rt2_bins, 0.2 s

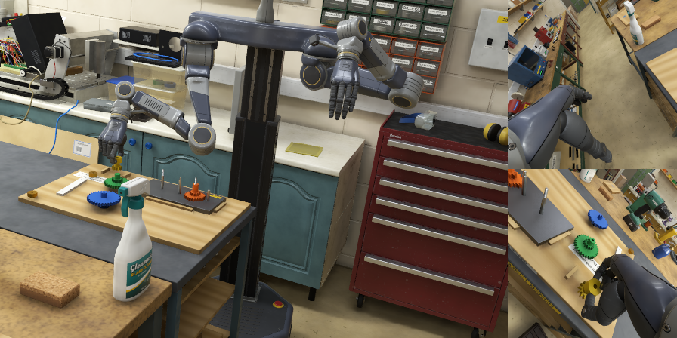R 331 -394 51, 0 0 -100, 100 3 0, 13, tips 17 26 106, 17 66 108, 7 43 70, -10 40 62, -21 40 56. L 447 277 360, 0 0 -100, -100 0 0, 96, tips 15 12 123, 21 -106 124, 4 -106 125, -13 -107 122, -28 -104 102. Base. Camera 2034 261 724, -93 -11 -34, -16 98 11

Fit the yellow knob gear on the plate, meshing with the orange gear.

0 129 128 155 128 128 130 255 128 128 128 128 128 128 128 128 127 128 128 127 128 128 128 128 128 128 128 128 128 0 128 128 128 128 128 128 128 128 128 128 128 128 128 128 128 128 128 128
